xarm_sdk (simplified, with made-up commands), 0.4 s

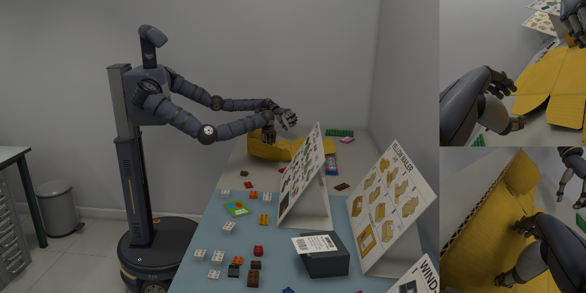R 616 -22 43, 0 0 -100, 11 99 0, 88, tips 15 -5 124, 21 98 125, 4 98 125, -13 99 122, -28 98 106. L 756 191 89, 44 -45 -78, -38 69 -61, 46, tips 15 -16 124, 21 -77 125, 4 -78 125, -13 -78 122, -28 -80 109. Base. Camera 550 -1775 726, -9 93 -36, 100 8 -5
right.set_servo_cartesian([616.2, -21.6, 42.5, -179.9, -0.2, 174.0])
right.set_gripper_position(782)
right.move_thumb(14.6, -5.0, 124.1)
right.move_index(21.3, 98.4, 125.4)
right.move_middle(3.7, 98.3, 125.1)
right.move_ring(-12.7, 98.8, 121.6)
right.move_little(-28.0, 97.7, 105.8)
left.set_servo_cartesian([755.8, 190.6, 89.3, -141.7, 7.7, -145.5])
left.set_gripper_position(410)
left.move_thumb(15.1, -16.3, 124.2)
left.move_index(21.5, -77.1, 125.3)
left.move_middle(3.9, -78.1, 125.5)
left.move_ring(-12.5, -78.2, 121.6)
left.move_little(-27.5, -80.2, 109.2)
base.move(0.0, 0.0, 0.0)

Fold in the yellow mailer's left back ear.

right.set_servo_cartesian([615.0, -21.7, -3.0, -180.1, 0.0, 173.8])
right.set_gripper_position(781)
right.move_thumb(14.7, -5.0, 124.1)
right.move_index(21.3, 97.8, 125.4)
right.move_middle(3.7, 98.0, 125.1)
right.move_ring(-12.6, 98.4, 121.6)
right.move_little(-28.1, 98.2, 105.8)
left.set_servo_cartesian([756.0, 189.4, 89.4, -142.0, 7.9, -145.5])
left.set_gripper_position(417)
left.move_thumb(15.3, -15.7, 124.2)
left.move_index(21.3, -77.6, 125.3)
left.move_middle(3.9, -78.0, 125.5)
left.move_ring(-12.5, -78.4, 121.6)
left.move_little(-27.5, -80.0, 109.2)
base.move(0.1, 0.0, 0.0)
